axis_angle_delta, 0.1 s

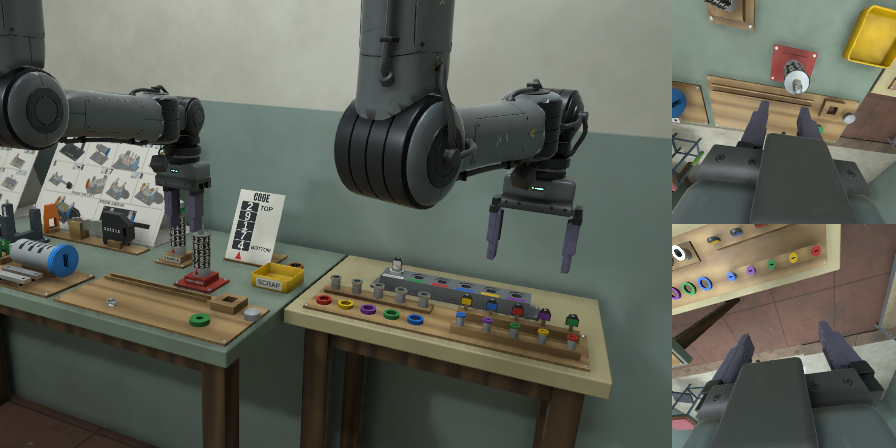R 395 -345 994, 0 0 -100, 0 -100 0, 94. L 380 295 941, 0 0 -100, 5 -100 0, 42. Base. Camera -416 -399 1244, 87 40 -27, 43 -90 5

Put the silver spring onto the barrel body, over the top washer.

right position: -0.1 0.0 0.0
left position: -4.9 1.7 -0.1; rotation: 0.00 0.00 1.00 1.5; gripper: 2.8
base: 0.0 0.0 0.0
